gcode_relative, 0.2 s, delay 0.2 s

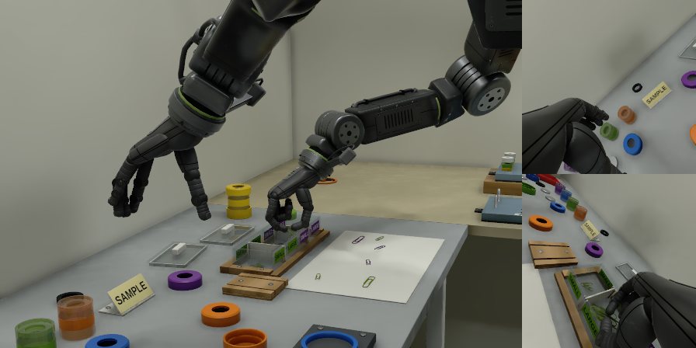R 439 -98 42, -7 17 -98, 85 53 4, 0, tips 15 29 90, 15 47 92, 6 36 57, -9 34 51, -18 33 46. L 440 300 182, 0 0 -100, -100 0 0, 81, tips 13 10 103, 18 -89 104, 3 -90 105, -11 -90 102, -24 -88 86. Camera 16 1004 385, 39 -90 -20, -92 -39 -3

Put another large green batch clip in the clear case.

T1 G91 G1 X0.5 Y-0.2 Z-7.4
T1 M100 (thumb) 0.1 -1.0 1.0
T1 M100 (index) 0.0 -0.1 0.3
T1 M100 (ring) 0.1 0.6 -1.6
T2 G91 G1 X-0.4 Y0.3 Z0.1
